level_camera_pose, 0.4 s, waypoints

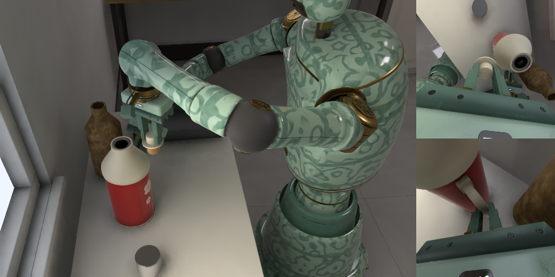R -215 848 877, -36 72 -60, -86 0 51, 13. L -135 640 744, 1 100 -1, -85 2 52, 28. Base. Camera 1688, 0 66 75, 100 0 0
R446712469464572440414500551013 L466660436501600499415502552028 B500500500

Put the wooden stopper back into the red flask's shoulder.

R446712469465572440414500550000 L448655443500600499421501561000
